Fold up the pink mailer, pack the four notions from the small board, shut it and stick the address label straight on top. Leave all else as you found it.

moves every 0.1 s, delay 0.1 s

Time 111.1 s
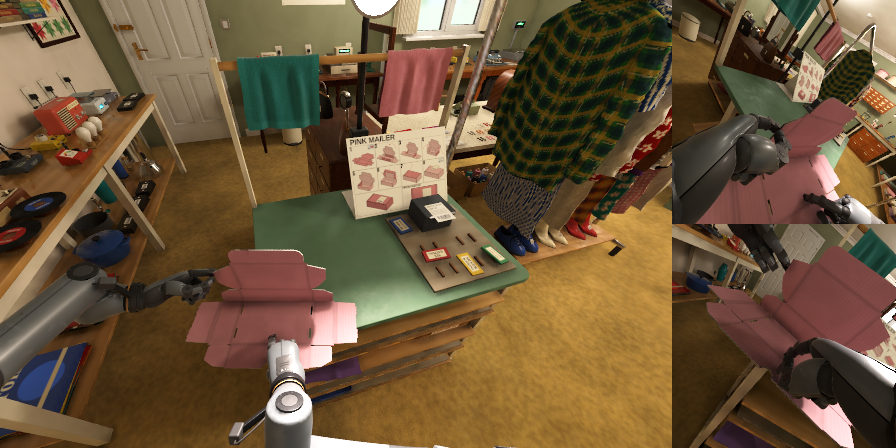C543 R467663303492597521476478595000t535577595i530611620m506540565r487538560e565623250 L424631328590534471476482404000t535423594i530387619m506460565r487462560e378584236 E494543

L498512465501503498500
R503516498 L498517466501503498500i499506502
L499521468
L499523473500503499500
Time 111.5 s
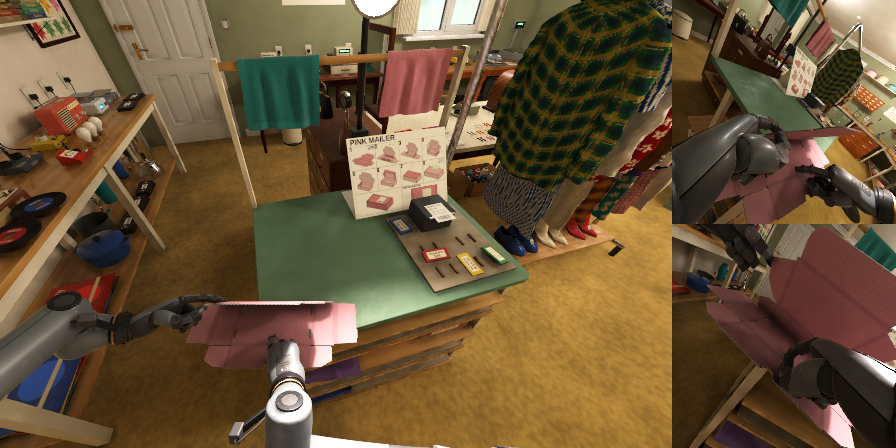C543 R467663303492597521476478595000t535577595i530611620m506540565r487538560e565623250 L424636313590532469473485405000t535424596i530384618m506460565r487462560e378583225 E494543

L499517483t501498498i499512505
L500506496i499514506
Ri497472505 L500492513t501497496i498516506
L498482528t501496496i498516506e495496521
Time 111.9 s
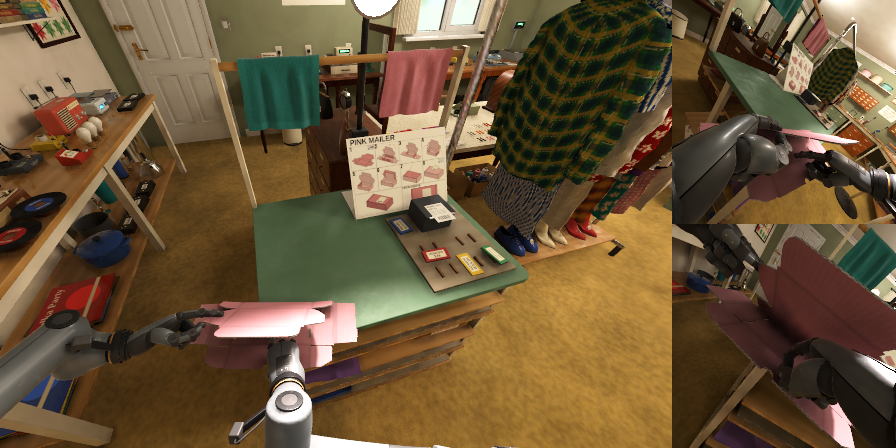C543 R467663303492597521476478595000t535577595i530610621m506540565r487538560e565623250 L423640308590531468471487405000t535425597i530383617m506460565r487462560e379585221 E494543

L488480540t501495495e497498531
L476483543t500495495i499513505e500501536
L465490526499500500500t500496495i499511504e500500526
L463496507t500501500
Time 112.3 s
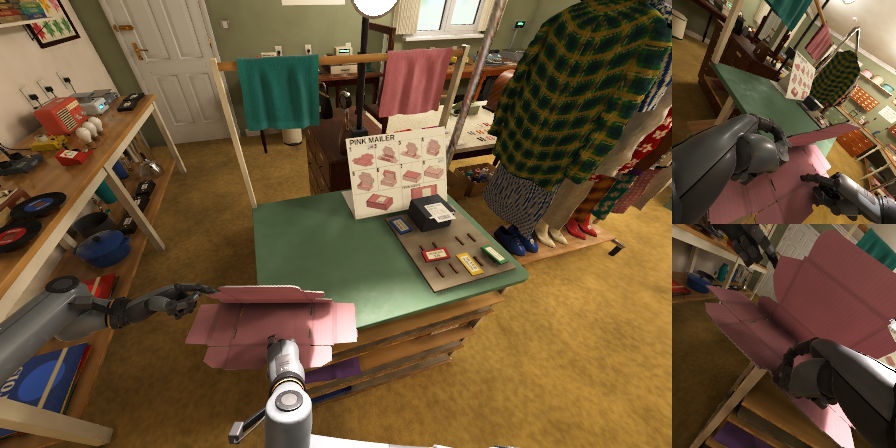C543 R467663303492597521476478595000t535577595i529609621m506540565r487538560e564623250 L417632322589531467470486406000t536421593i529397623m506460565r487462560e378584232 E494543

Ri497474505 L475499499t500502502i500497499
L491500500i501493498
Li501491497
hold
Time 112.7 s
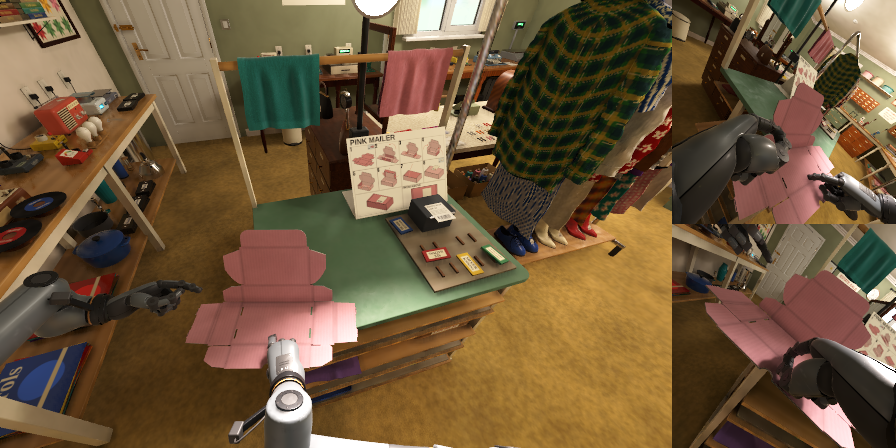C543 R467662303492597521476478595000t535577595i529609621m506540565r487538560e565623250 L409631322589531467470486406000t536422594i529395623m506460565r487462560e378584235 E494543

hold
Ri497474505
R504509498 L510503493
R503495499 L531507478i500499500
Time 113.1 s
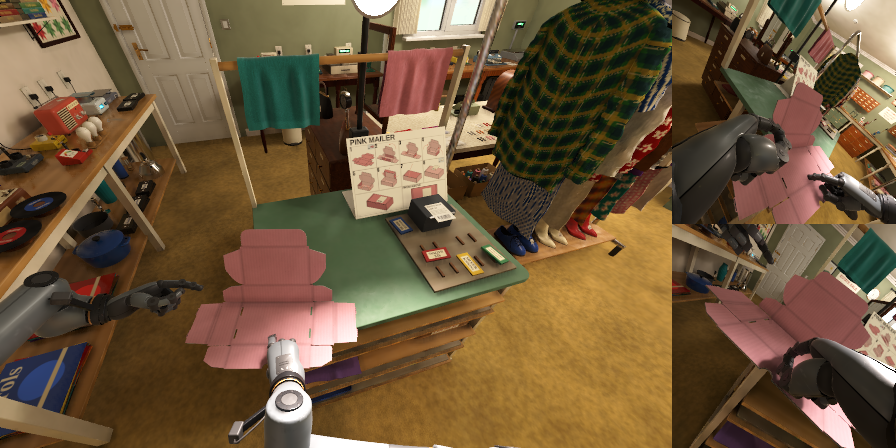C543 R467662303492598521476478595000t535577595i529609621m506540565r487538560e565623250 L409631322589531467470486406000t536422594i529391621m506460565r487462560e378584235 E494543

R506489491499498494500i498475505 L540507473501503503500
R511493475512496491500i498479503 L535503481505507508500
R515499466521494489500i499491501e515497497 L525500494508512513500
R515504465525493489500i501511499e515496500 L517499504510516518500
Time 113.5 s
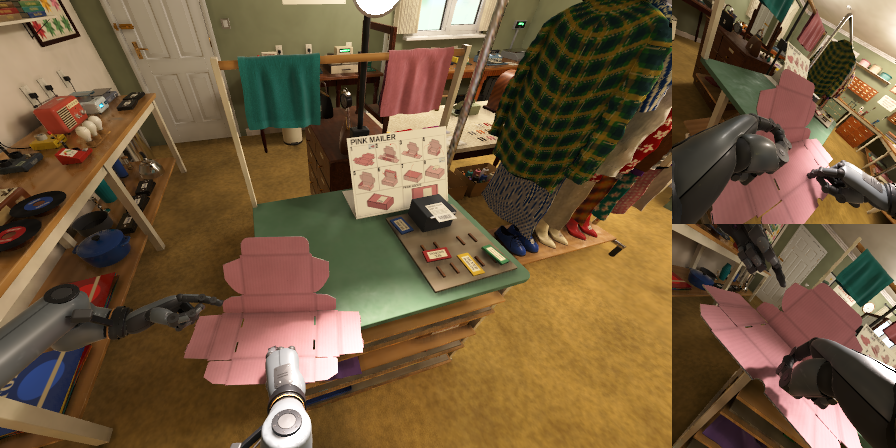C543 R470658296500595531470470591000t535576595i527585626m506540565r487538560e567623249 L424634313584539463465487407000t536422594i530390621m506460565r487462560e377581226 E494543

R515510466526493489500i502518497e511497499 L512498510511517520500
R515519466525493489500e506499498 L510498511512518520500
R513518473519494492500i501511497 L511498509512518520500
R507509487510497496500i501510497 L512498508512518520500
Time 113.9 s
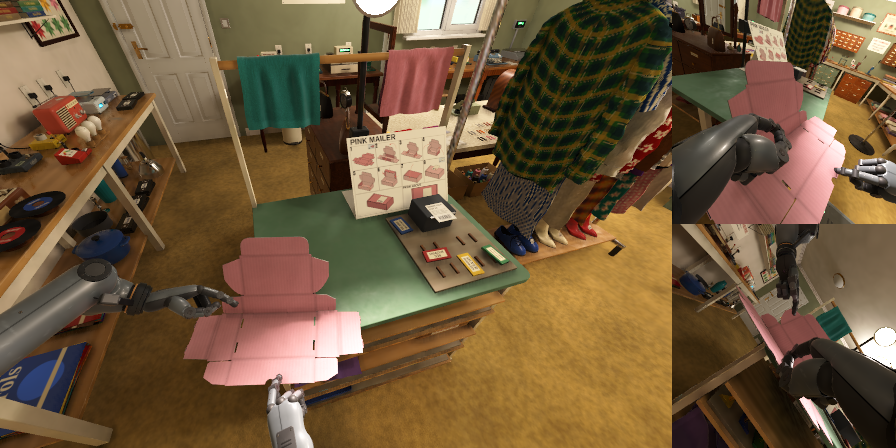C543 R477663282509576564454446571000t535577595i529602623m506540565r487538560e571622248 L429634316557567453445489417000t536422594i530390621m506460565r487462560e376577233 E494543

R502503497 L512498508512518520500
L512499509512518520500
L512499508511518520500
L512499507511518520500
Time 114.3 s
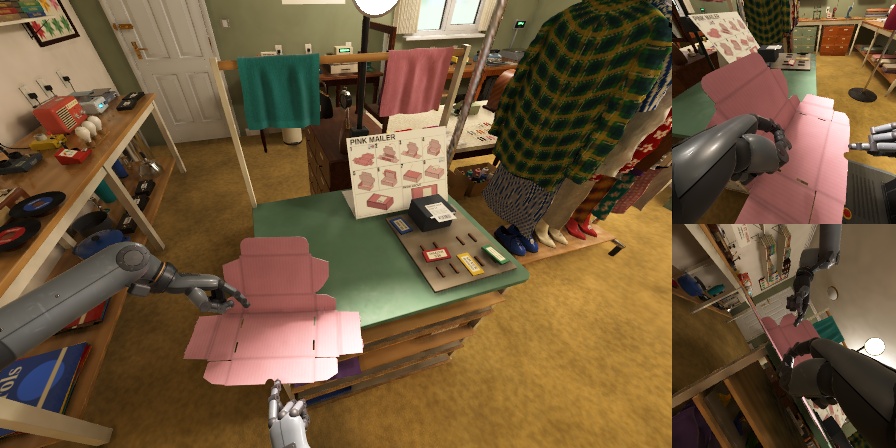C543 R478664281509573568452443567000t535577595i530610621m506540565r487538560e571622248 L432634320521587456428483432000t536422594i530390621m506460565r487462560e375574242 E494543

L512499507512518520500
L512500507512518519500
L512503507511517518500
L512509506510515517500
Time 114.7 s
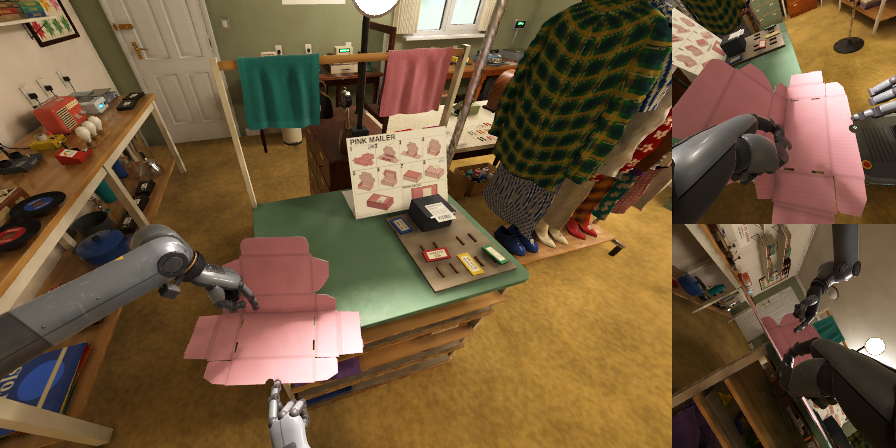C543 R478664281509573568452443567000t535577595i530610621m506540565r487538560e571622248 L436634324484594471419470449000t536422594i530390621m506460565r487462560e377574250 E494543

L512520506508511512500
L512534507
L508537505501501501500
L504529502
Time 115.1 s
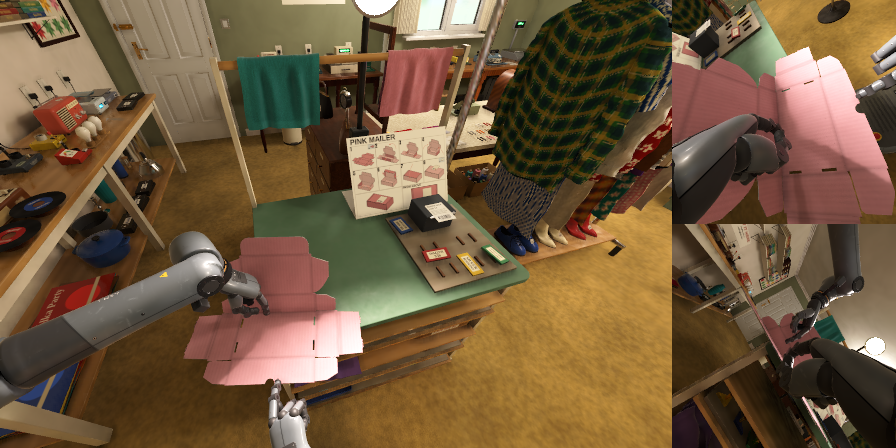C543 R478664281509573568452443567000t535577595i530610621m506540565r487538560e571622248 L440645327467593482418463457000t536422594i530390621m506460565r487462560e381580256 E494543

L501517500
L500507500
hold
hold
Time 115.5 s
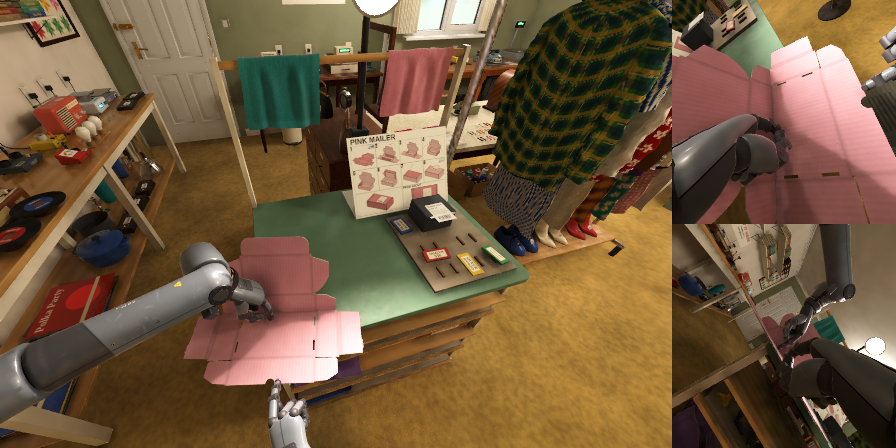C543 R478664281509573568452443567000t535577595i530610621m506540565r487538560e571622248 L441651327467593482418463456000t536422594i530390621m506460565r487462560e384584257 E494543

Li500500499
hold
hold
L500503500
L500506500i500501500
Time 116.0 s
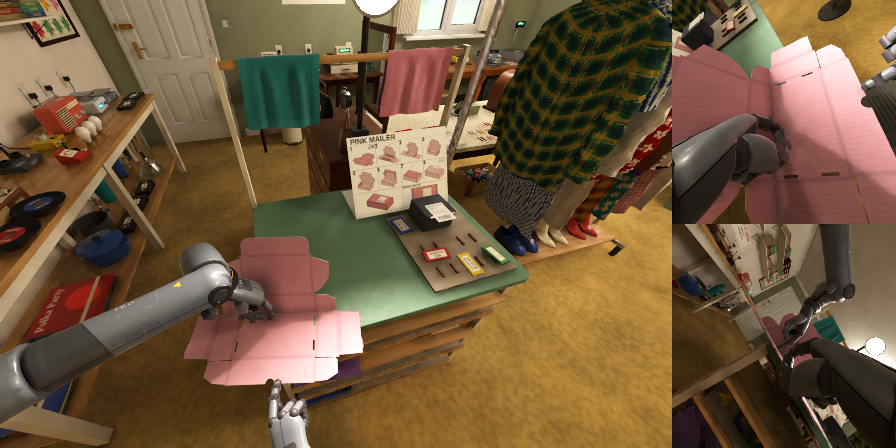C543 R478664281509573568452443567000t535577595i530610621m506540565r487538560e571622248 L441651327467593482418463456000t536422594i530390620m506460565r487462560e383584257 E494543

L500508499
L499509499i500499500
L498509499
L498510499
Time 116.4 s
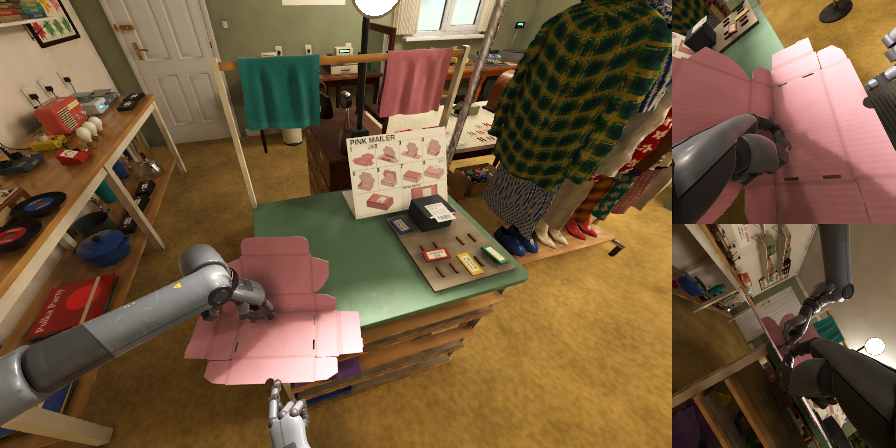C543 R478664281509573568452443567000t535577595i530610621m506540565r487538560e571622248 L441652328469594484417465456000t536422594i529392621m506460565r487462560e383584257 E494543

hold
hold
R501516495502501502500 Li500496499
R501530490504501504500 L497511498
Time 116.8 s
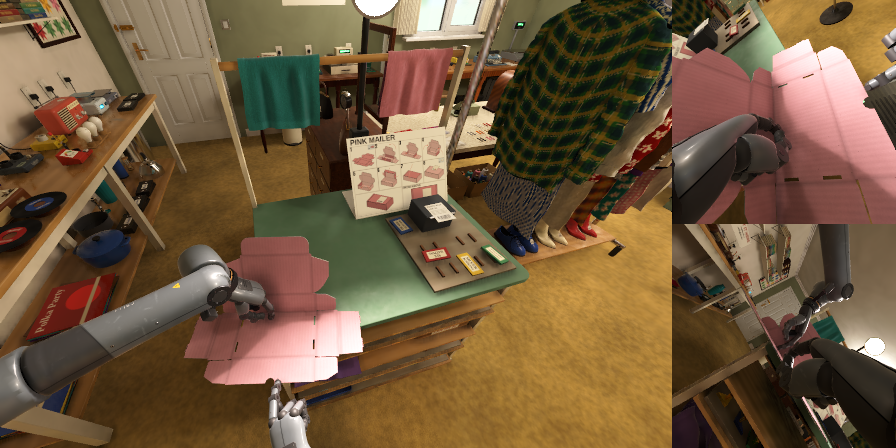C543 R478665281509572568453443567000t535577595i530610621m506540565r487538560e571622248 L441652328470594484417466456000t536422594i529393621m506460565r487462560e383584257 E494543

R499523505504500503500 L497511498i500495499
R497506522
R498488521498500500500
R500476510495499499500 Li501495499
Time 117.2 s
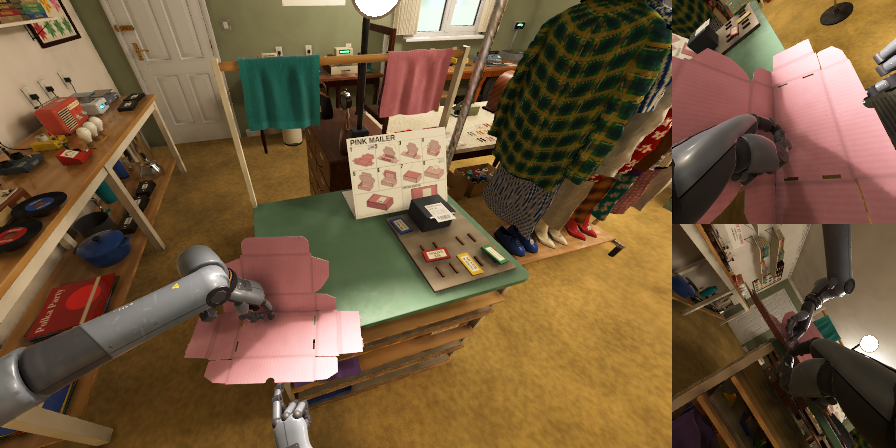C543 R477672284507570571455438565000t535577595i529610621m506540565r487538560e568623248 L441652328471594485417467456000t536422594i529392621m506460565r487462560e383584257 E494543

R501472508495499499500 Li501494498
R501474512496499500500i500503499e510496509
R500477517496499500500
R500481522495499499500i500504498 L499513498
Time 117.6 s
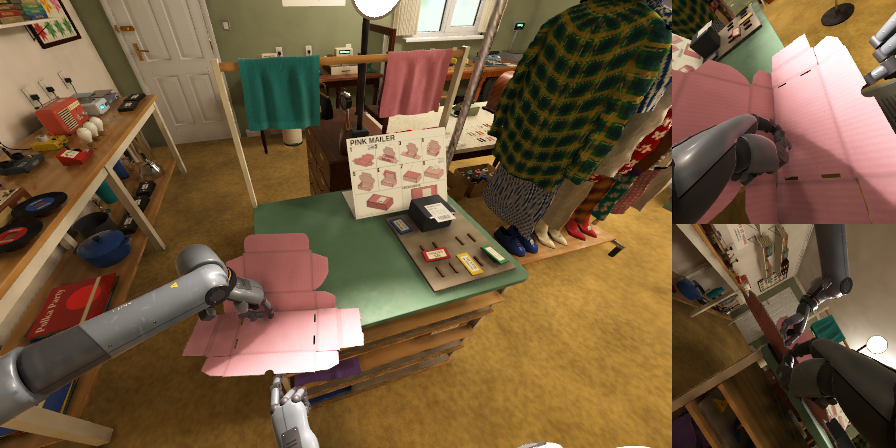C543 R477661287506574567453443567000t535577595i529605623m506540565r487538560e573622251 L441651329471595485417468455000t536422594i529392622m506460565r487462560e383584257 E494543

R500486526495500499500 L499513497i501494497
R500490526495500500500i501505498 Li501493497
R500494526495499500500i501507497 L499514496
R500499527495499500500 L499513496i501493497
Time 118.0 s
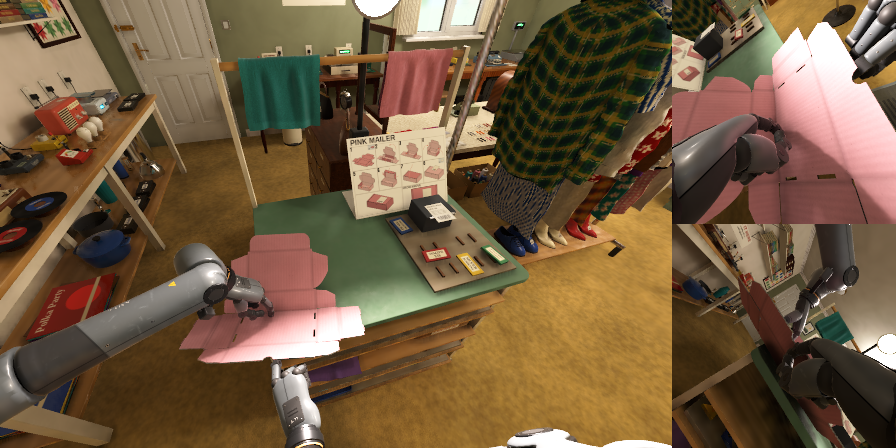C543 R477656295506578562451448570000t535577595i529608621m506540565r487538560e576620255 L441650329472595485416469455000t536422594i529392621m506460565r487462560e383584256 E494543

R500504527495500500500i501505497 Li501493497
R500507523496500500500e500497511 L500513495
R501506514 Li500495499
R501502504498500500500i500498502 Li500499500
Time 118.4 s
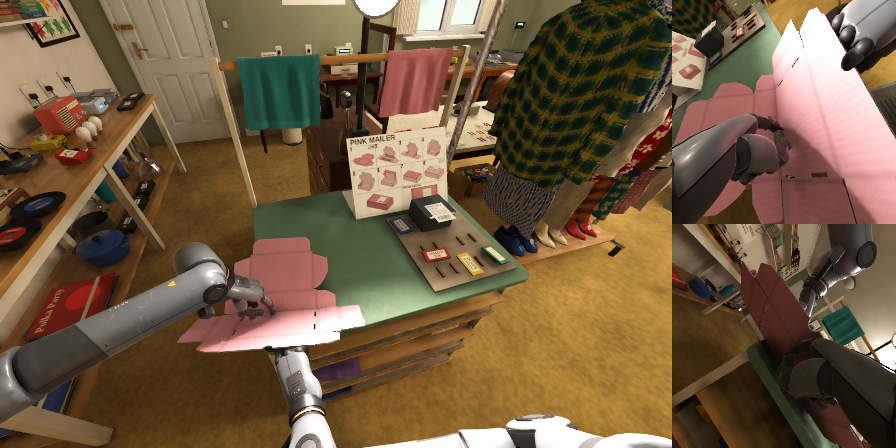C543 R478658304506581558450452572000t535577595i530614618m506540565r487538560e577619259 L441650329472595485417468454000t536422594i530384618m506460565r487462560e383583256 E494543

R505494489i500497502
R510489476i500496502r500500499 Li499506503
R513495468 L500509495i499505502
R514502464e512498486 L500510496i499506503
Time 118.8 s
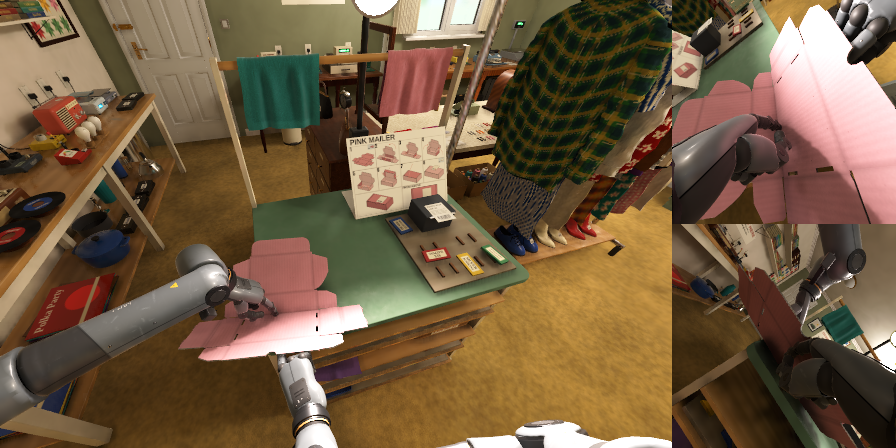C543 R480655297505582557450453573000t535577595i530610620m506540565r487538559e579618256 L441651328471594484417467455000t536422594i531380616m506460565r487462560e383584256 E494543

R519501463 L499511496i499507504
R524496466 Li499508504
R517497479r500500501 L499511496i499510504
Ri500501500 L499511497i499513505
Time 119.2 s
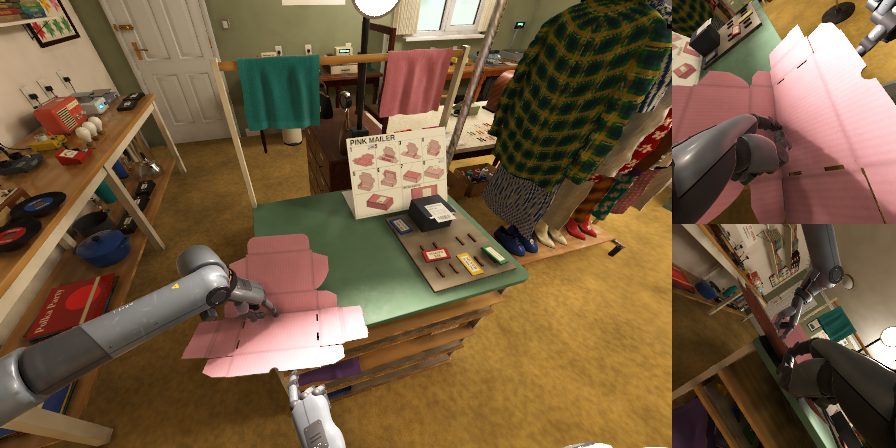C543 R489655282505582557450453573000t535577595i529609621m506540565r487538559e586617250 L441652328471594484417467455000t536422594i531380617m506460565r487462560e383584256 E494543

hold
R499501502 L496510498i499511505
L495511497i499512505
L495512497i499513505
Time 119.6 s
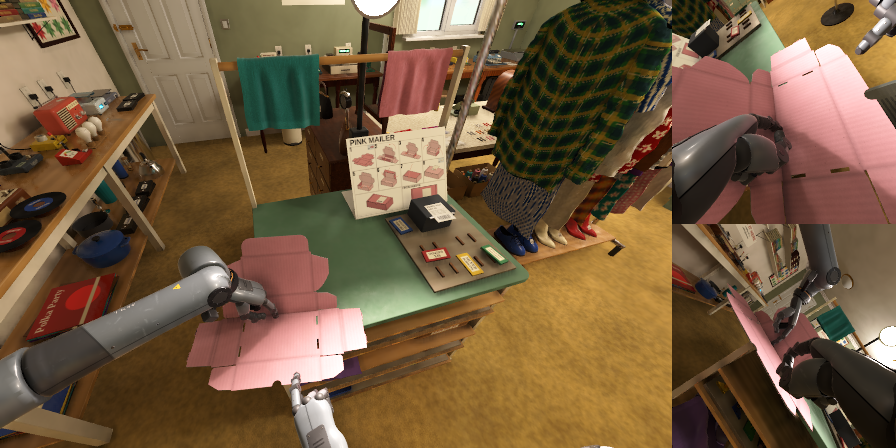C543 R489655281506582557450453573000t535577595i530610621m506540565r487538560e587616249 L442653328471595485417467456000t536422594i530384618m506460565r487462560e383585256 E494543

Li498514506
R499501503 Li498515506
L495512497i498516506
R499501502 Li498519506
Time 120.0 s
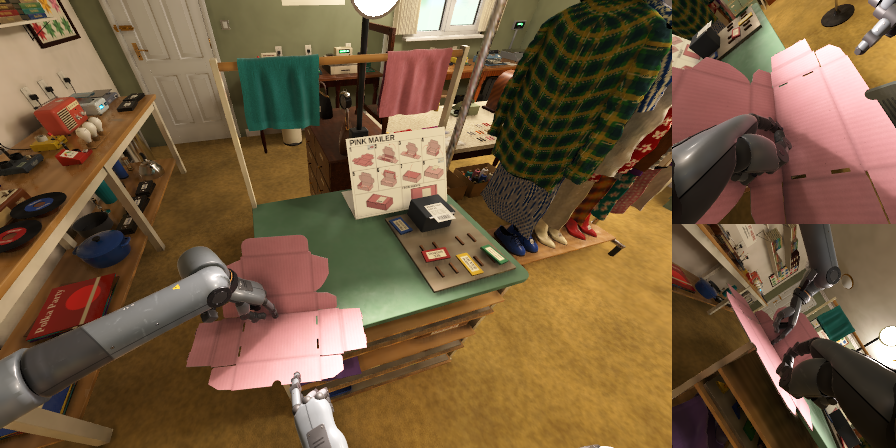C543 R489655282506582557450453573000t535577595i530610621m506540565r487538560e587616249 L442653329472595485416468455000t536422594i530385619m506460565r487462560e383585256 E494543

Li498519506
Li498519506
L493511499i498520506
L491510505
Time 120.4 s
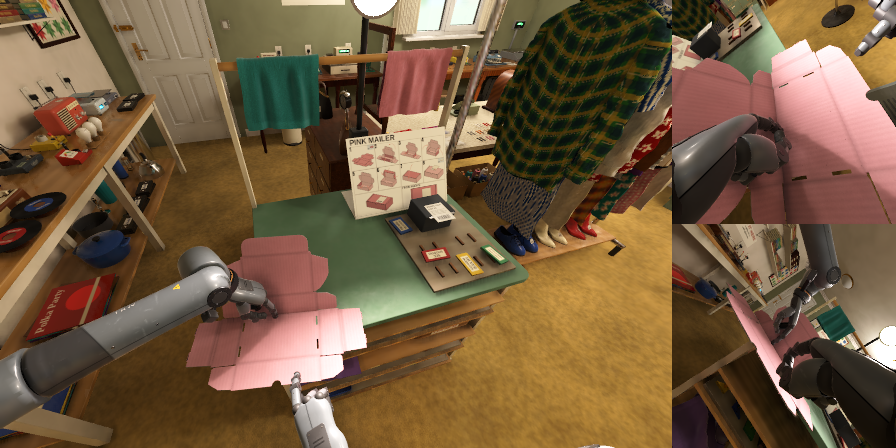C543 R489655282505582557450453573000t535577595i530610621m506540565r487538560e587616249 L442653329472595485416469455000t536422594i530387620m506460565r487462560e383585256 E494543

L488510512i498520505
L487510518i498517504
L487509519i499514503
L488509518
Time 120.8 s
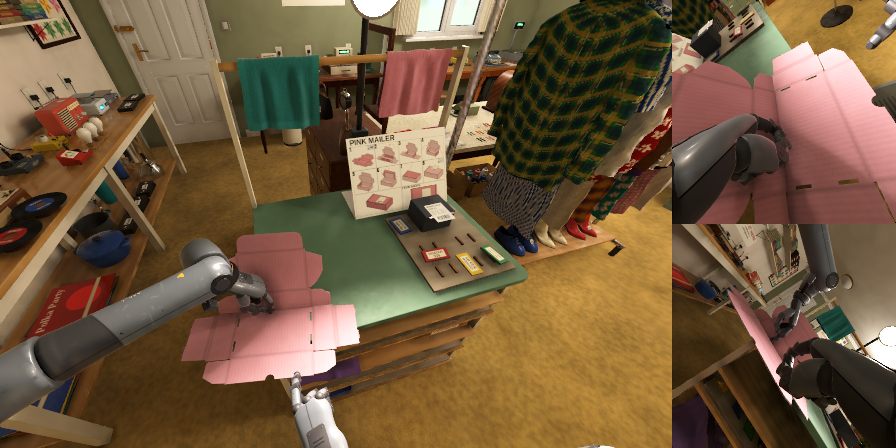C543 R489655282506582557450453573000t535577595i530610621m506540565r487538560e587616250 L440652334472595484416468457000t536422594i529398623m506460565r487462560e385585260 E494543

L490509512i499508502
hold
L494509502
Li500501500
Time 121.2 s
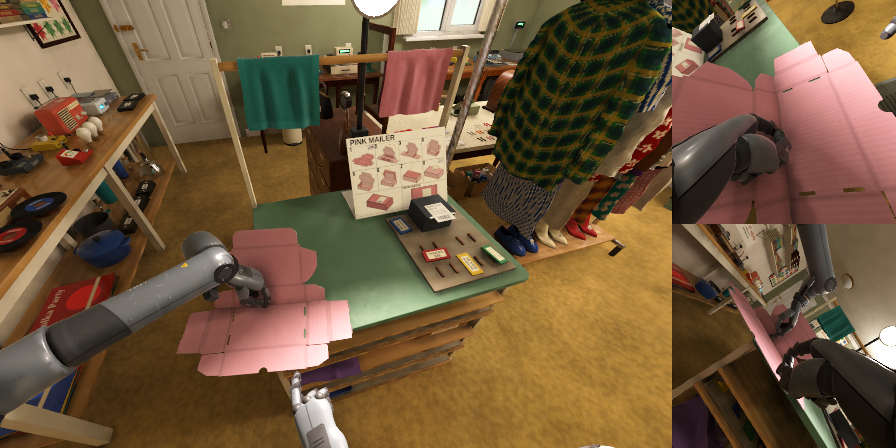C543 R489655282506582557450453573000t535577595i530610621m506540565r487538560e587616249 L439652338470594484416466457000t536422594i528406625m506460565r487462560e386585263 E494543

Li500499500
R496499512495503502500 Li500497500
R490497533487510507500 Li501494500
R486495547481515511500e481509505 L495509500i501492499
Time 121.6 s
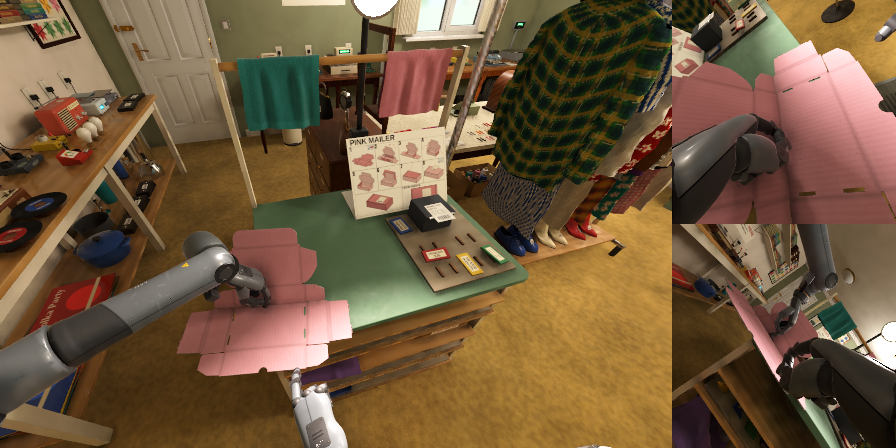C543 R488655285506585552454456577000t535577595i530610621m506540565r487538560e587616249 L439652338470594484417466457000t536422594i528406625m506460565r487462560e386585264 E494543

R484493551479516512500e475510508 Li501490498
R485494552479516512500e471510508 Li501489497
R486494551479517512500e467509509 Li501488497
R488501547481515510500e468506511 Li501486496
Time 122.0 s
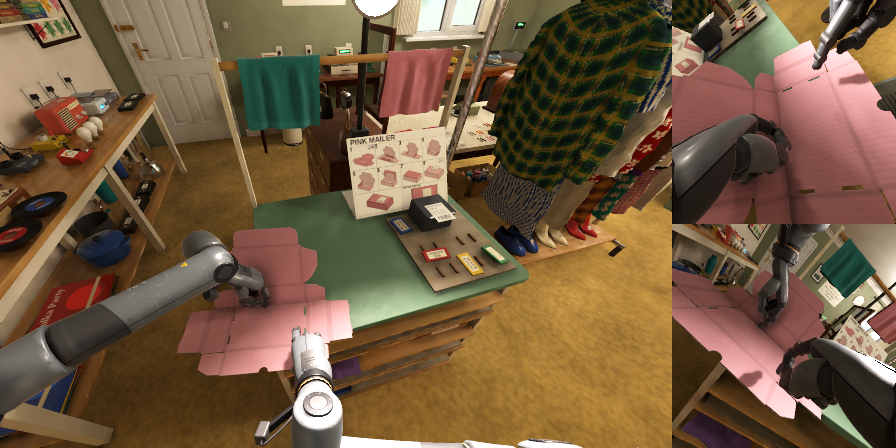C543 R482652306499597523482477596000t535577595i530610621m506540565r487538560e577620252 L439652338470594484417466457000t536422594i528403624m506460565r487462560e387585263 E494543

R490512541486510507500 Li502485496
R494519529492506505500 Li502484495
R498519514 Li502482495
R500513505 Li502481494
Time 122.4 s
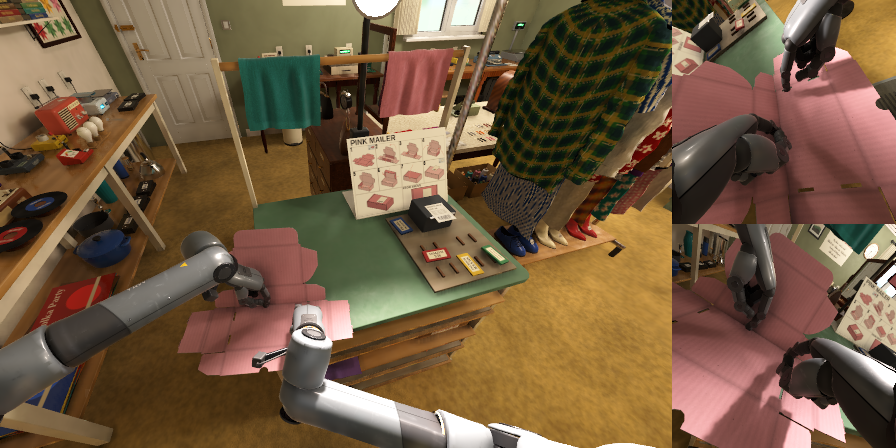C543 R478657320491599506497494600000t535577595i530610621m506540565r487538560e567622256 L438652338470594484417466457000t536422594i528401624m506460565r487462560e387585263 E494543

R500507502 L500510501i502480493
Li502480492
Li502483492
Li502482491
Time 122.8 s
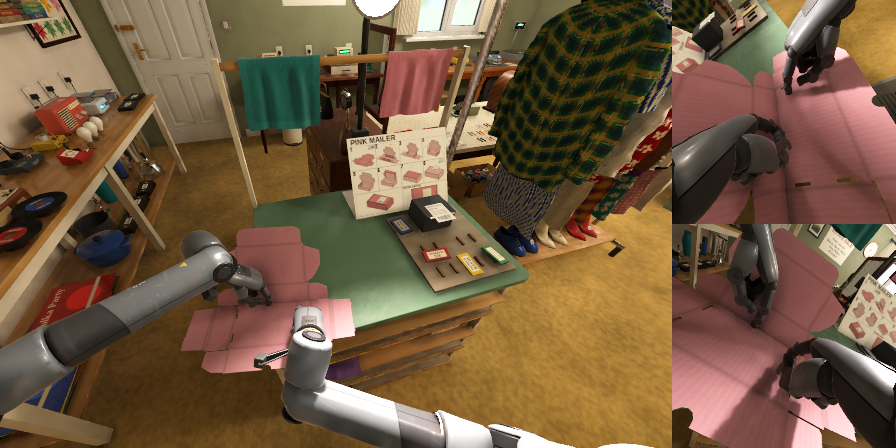C543 R478660320491599506497493600000t535577595i530610621m506540565r487538560e566622256 L438652338470594484417466456000t536422594i529391622m506460565r487462560e387585263 E494543

Li502483491
Li501488493
hold
hold
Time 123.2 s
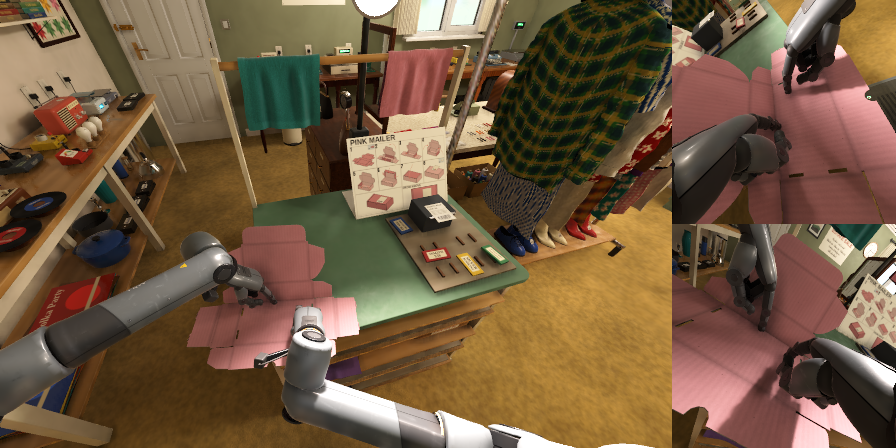C543 R478660319491599507497493600000t535577595i530610621m506540565r487538560e567622256 L438653338470594484417466456000t536422594i531378615m506460565r487462560e387585263 E494543

R501502501 Li501495496
R501504501 Li500497498
R500507502 Li500499499
R500508502 Li500501501
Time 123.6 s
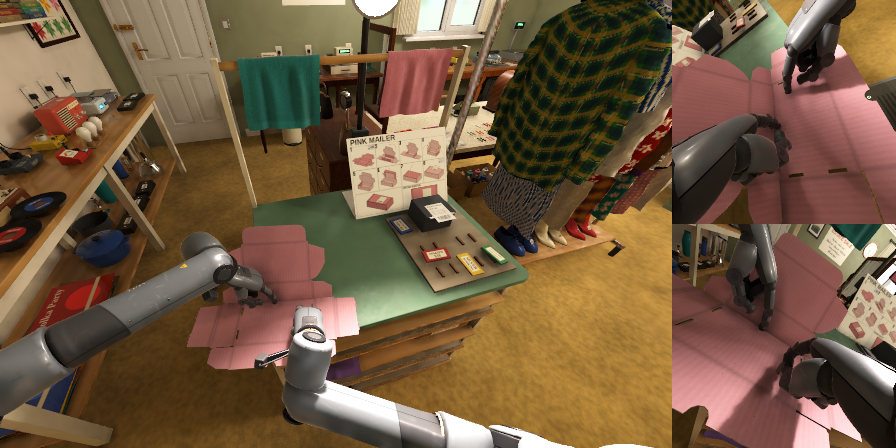C543 R479660320491599507497493600000t535577595i530611620m506540565r487538560e567622256 L438653338470594484417466456000t536422594i531377614m506460565r487462560e387585263 E494543

R501509501i500499500 Li500502502
R501509501 L500507500i500504502
Ri500498501 Li500504502
Ri500497501 Li499506503
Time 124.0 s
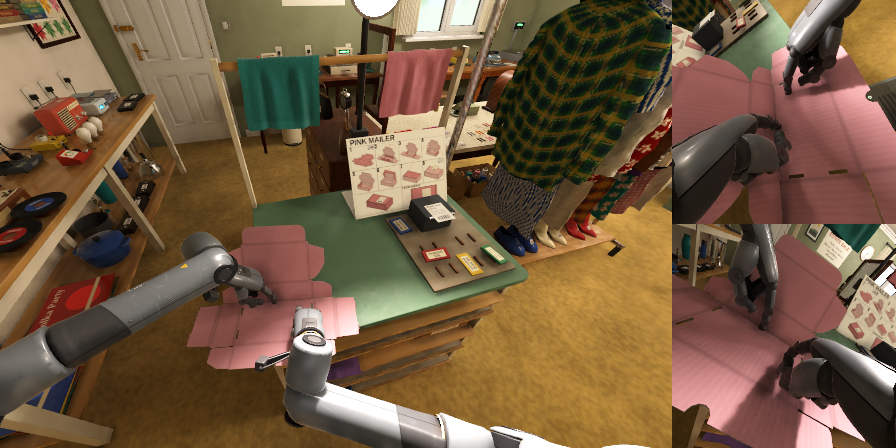C543 R478661320490599509497491600000t535577595i530612619m506540565r487538560e567622256 L438653339470594484417466456000t536422594i531378615m506460565r487462560e387585263 E494543

Ri500496502 Li499507504
Li499508504
Li499509505
R501508502i500496502 Li499510505
Ri500495502 Li499512505
R501509502 Li499512505
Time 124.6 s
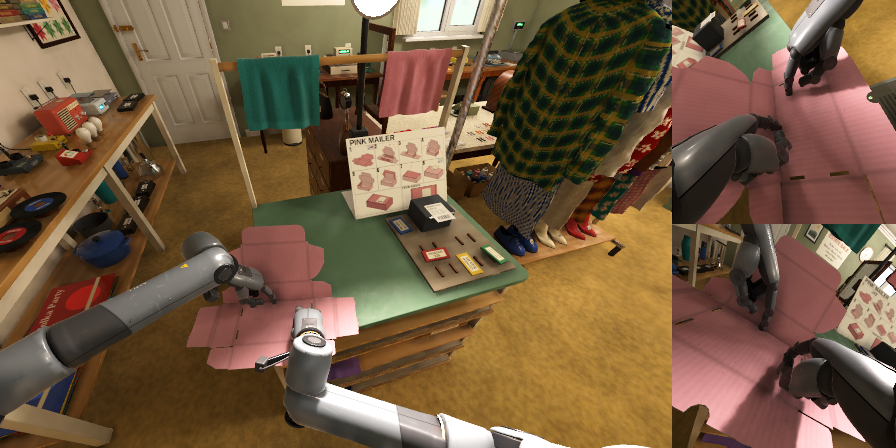C543 R478661320489599509497490599000t535577595i530611620m506540565r487538560e567622255 L438652339470594484417466456000t536422594i531380616m506460565r487462560e387585263 E494543

R501510502 Li499513506
Li498515506
R501510501 Li498516506
Ri499495502 Li498517507
Li498518507
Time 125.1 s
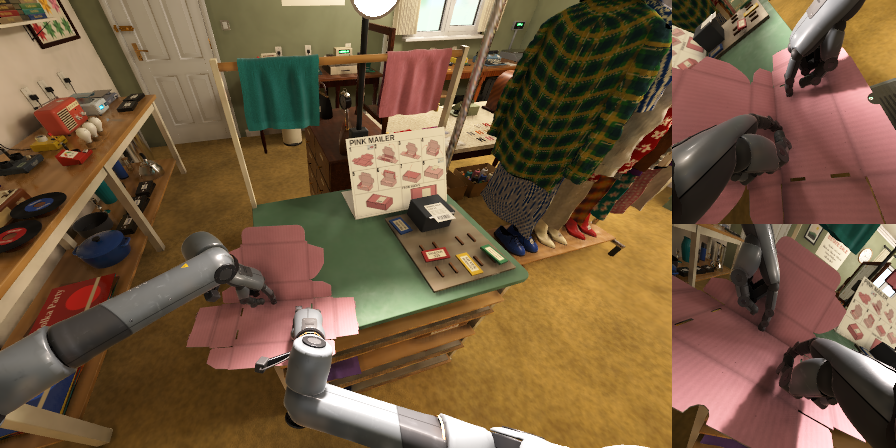C543 R478661320489599510497489599000t535577595i530611620m506540565r487538560e567622255 L439652339471594484417467455000t536422594i530383618m506460565r487462560e387585263 E494543

Li498519507
L495507498i498521507
Ri499494502 L495502498i498520506
L496495498
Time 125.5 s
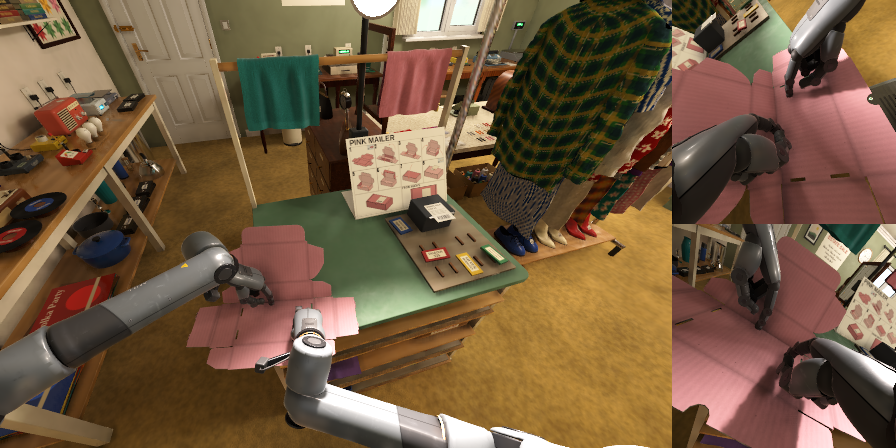C543 R478661320489599510497489599000t535577595i530611620m506540565r487538560e567622255 L439652339470594484417466456000t536422594i529392622m506460565r487462560e386585263 E494543

R500511501 L500488495498499504500i499510502
L505482489499497503500i501493498
R501510500i499494502 L510489476499495503500i501486496
L512498467498493504500i501486496
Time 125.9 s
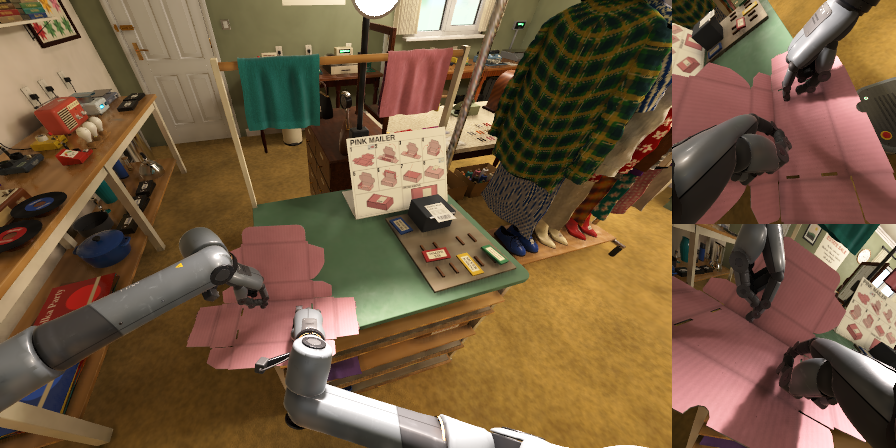C543 R478661320489599511497489599000t535577595i530611620m506540565r487538560e567622255 L440646334467593482420462453000t536422594i528402624m506460565r487462560e385583262 E494543

L509503476i501492497
L503502491499498501500i500496499
hold
hold
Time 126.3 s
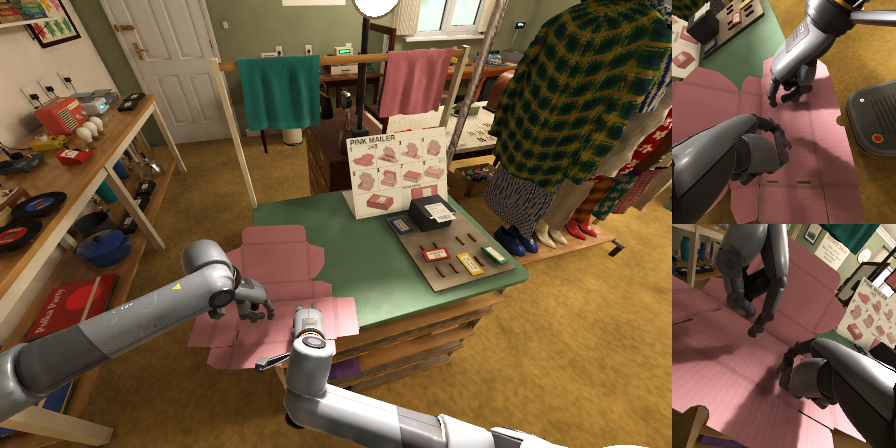C543 R478661320489599510497489599000t535577595i530611620m506540565r487538560e567622255 L443646325465591479424459449000t536422594i530390621m506460565r487462560e383583258 E494543

Ri499493503 L500501502
hold
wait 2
L499510505500501498500
L499517507501502496500
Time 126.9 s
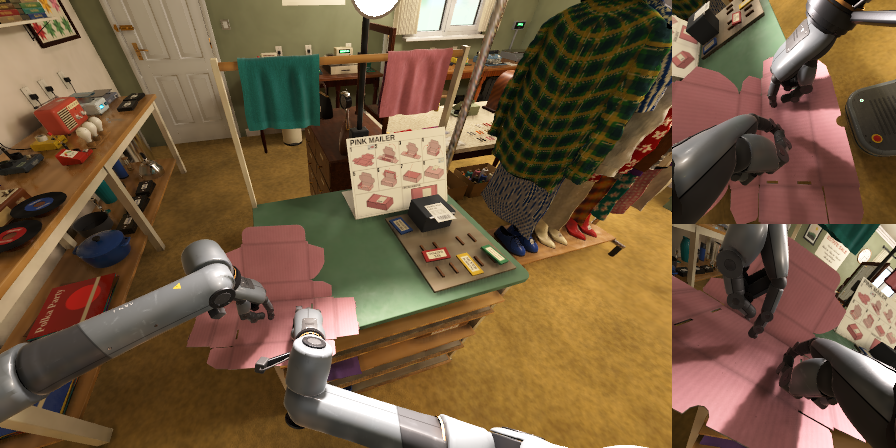C543 R478661320489599511497489599000t535577595i530610621m506540565r487538560e567622255 L443646325465591478424459450000t536422594i530390621m506460565r487462560e383583258 E494543

L499515506501502497500
Ri499492502 L500508503
hold
hold
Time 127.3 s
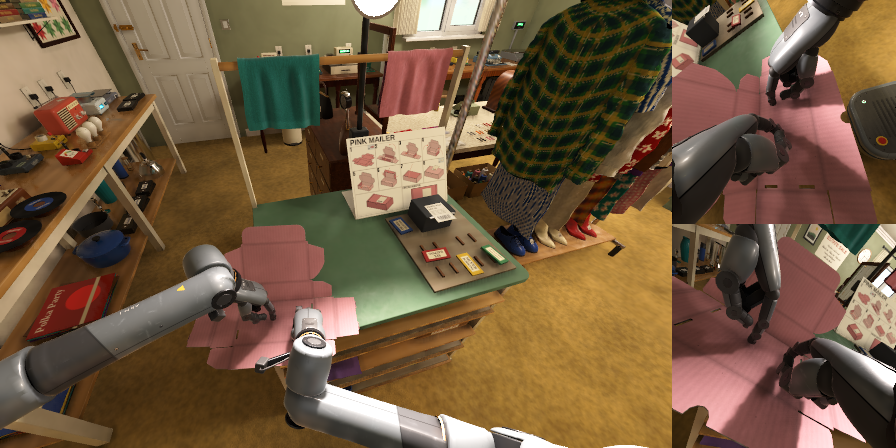C543 R478661320489599511497489599000t535577595i530610621m506540565r487538560e567622255 L443651327468593480421463451000t536422594i530390621m506460565r487462560e384585257 E494543

Ri499492503 Li500500499
hold
Ri499491503 L499502501i500499499
Ri499492503 L499505501
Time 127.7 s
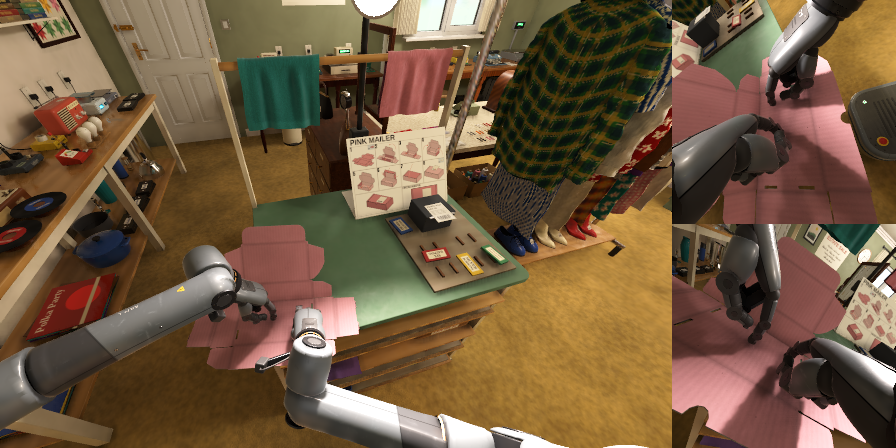C543 R478661320489599511497489599000t535577595i530610620m506540565r487538560e567622255 L443651327468593480421463451000t536422594i530390620m506460565r487462560e384585257 E494543

L499507501
L499509501
L499510501i500499500
Li500499500
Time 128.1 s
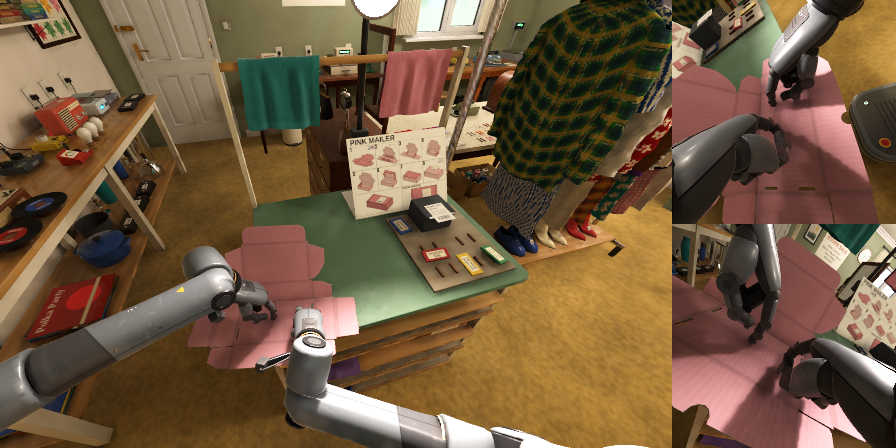C543 R478661320489599510497489599000t535577595i530611620m506540565r487538560e567622256 L443652327470594482420465451000t536422594i529392621m506460565r487462560e384585257 E494543

Ri499490504 L498511500
R500511501 Li500497499
hold
Ri499491503 Li500496499
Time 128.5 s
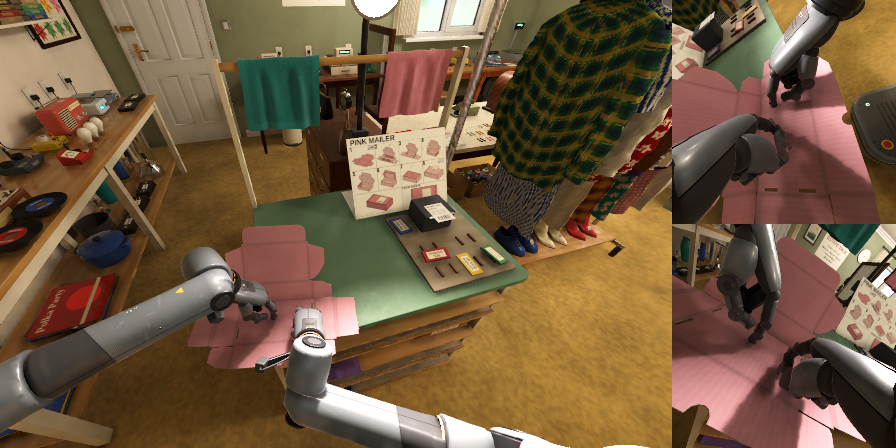C543 R478661320489599511497489599000t535577595i530611621m506540565r487538560e567622256 L443652328471594482420466450000t536422594i529393621m506460565r487462560e384585257 E494543

L497510500
R501509501 Li500495499
R501501502 L498511500i501494498
R500491502
R500481502 Li501493497
R500476499499499499500i500498500
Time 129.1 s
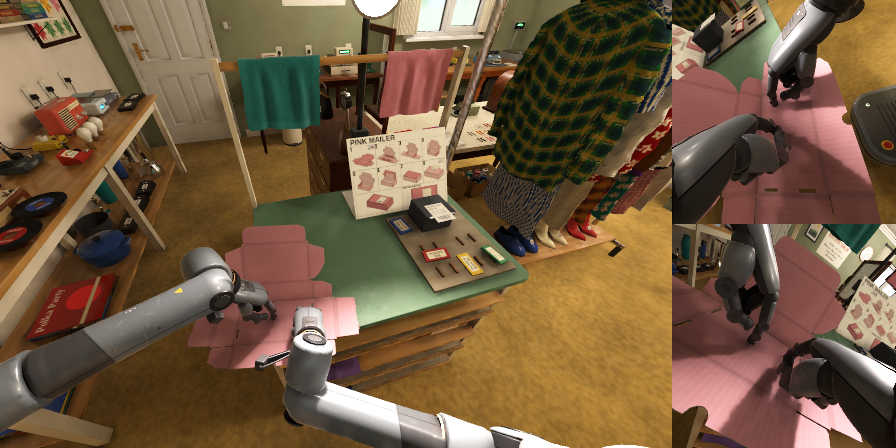C543 R478659320490599508497491600000t535577595i529605623m506540565r487538560e567622255 L444652327472594482420467451000t536422594i529393622m506460565r487462560e384585256 E494543

R502486480508495495500i501505498e511499497 Li501491497
R505499458518490491500i501507497e524497489 Li501491497
R507505447523487489500i501506498e528495486 Li501491496
R507507446523486489500e525495488 Li501492496
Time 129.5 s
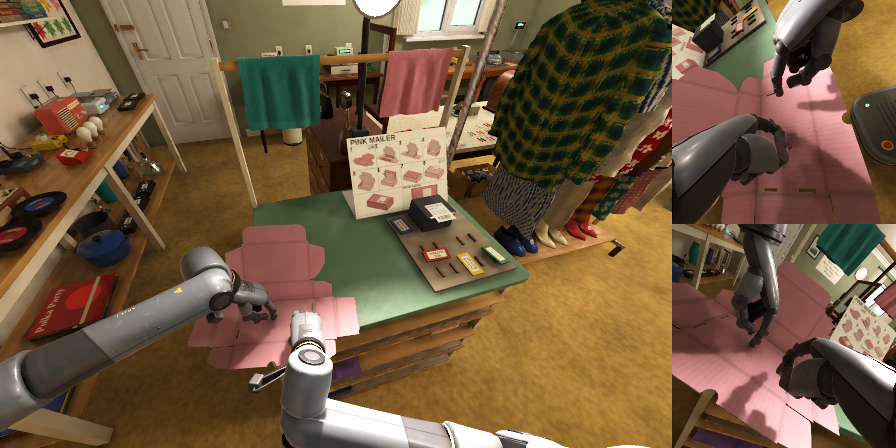C543 R480653311496598520489479597000t535577595i529607622m506540565r487538560e571622254 L444652327472594482419467451000t536422594i529393622m506460565r487462560e384585256 E494543

R504513452523486489500e517496494 Li501491496
R501520460523486489500 L498511500
R498525468522486489500 Li501490496
R496526474520487490500
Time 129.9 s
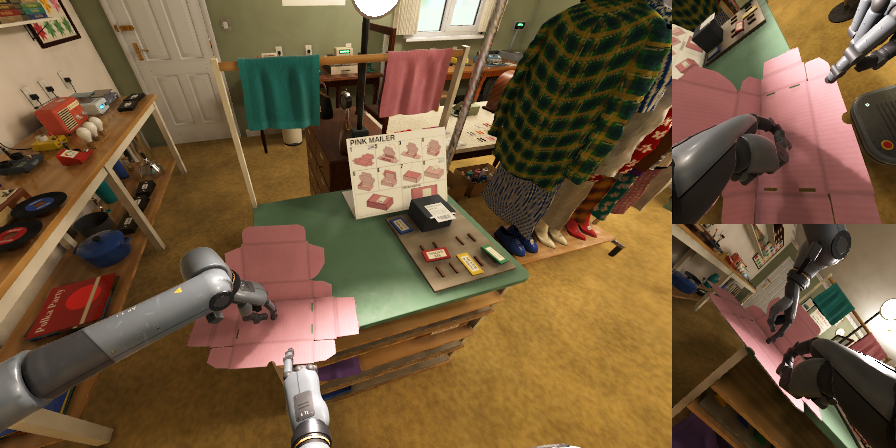C543 R482657291504585553464451580000t535577595i529610621m506540565r487538560e578620251 L443652327472594482420467451000t536422594i529392621m506460565r487462560e384585256 E494543

R497517486512491494500
R499507497
hold
hold
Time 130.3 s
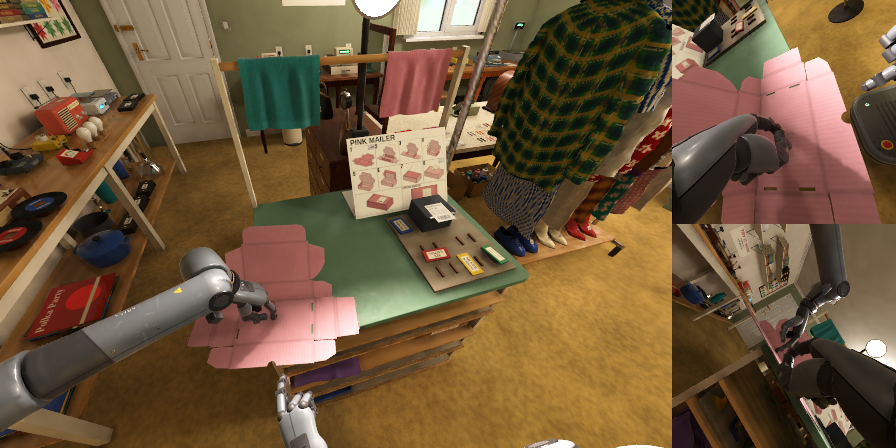C543 R481663284504572569450441564000t535577595i529610621m506540565r487538560e577620252 L443652327472594482420467451000t536422594i529392621m506460565r487462560e384585256 E494543

R496520506502500501500
R493536512504500501500
R493527522
R494507528e494499514 Li501490496
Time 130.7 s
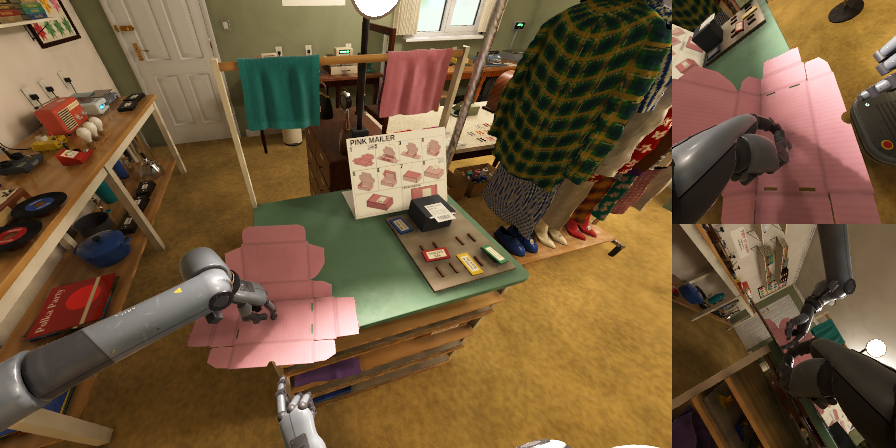C543 R479671286503570572450439562000t535577595i529610621m506540565r487538560e573621252 L443652327472594482420467451000t536422594i529392621m506460565r487462560e384585256 E494543

R497489521497500500500e504496513
R500477510496499500500
R501473507496499500500
R500474511496499499500i500505498 Li501490497
